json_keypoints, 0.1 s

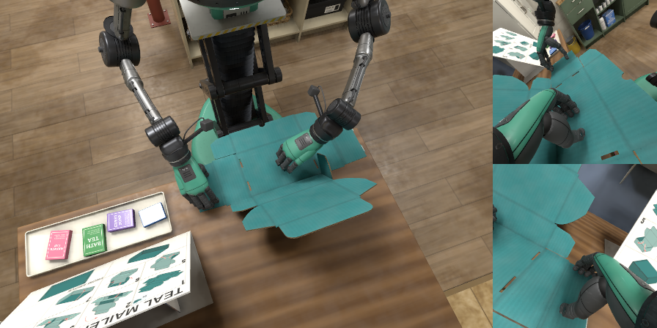R 446 -217 818, 3 24 -97, 100 3 4, 69, tips 16 4 124, 21 89 126, 4 88 125, -12 89 121, -27 91 109. L 428 38 818, -1 3 -100, -10 99 3, 30, tips 15 -24 125, 21 -69 125, 4 -69 125, -12 -70 122, -28 -72 109. Base. Camera 700 -198 1598, -35 12 -93, 32 95 1
{"right": {"points": [442.0, -245.4, 935.0, 400.8, -218.4, 816.7, 490.2, -215.5, 820.2], "thumb": [16.1, 3.7, 123.9], "index": [21.0, 88.8, 125.7], "middle": [3.9, 87.6, 124.5], "ring": [-12.5, 89.4, 121.2], "little": [-27.5, 91.3, 108.5]}, "left": {"points": [428.8, 34.6, 938.2, 425.6, 63.3, 819.1, 430.4, 13.6, 817.5], "thumb": [14.7, -24.2, 124.8], "index": [21.1, -68.9, 125.5], "middle": [4.0, -69.4, 125.4], "ring": [-12.4, -70.4, 122.0], "little": [-27.7, -72.3, 109.2]}, "base": [0.0, 0.0, 0.000]}

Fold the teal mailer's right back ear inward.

{"right": {"points": [441.7, -244.3, 922.0, 398.6, -216.3, 804.8, 487.3, -213.1, 806.6], "thumb": [15.4, 5.0, 124.2], "index": [20.9, 89.1, 125.7], "middle": [4.5, 88.5, 125.8], "ring": [-12.7, 89.6, 121.9], "little": [-27.4, 91.3, 108.5]}, "left": {"points": [430.0, 34.8, 928.0, 426.8, 63.4, 808.8, 431.9, 13.5, 807.3], "thumb": [14.7, -24.2, 124.9], "index": [21.1, -69.1, 125.6], "middle": [4.0, -69.1, 125.8], "little": [-27.7, -72.2, 109.2]}}
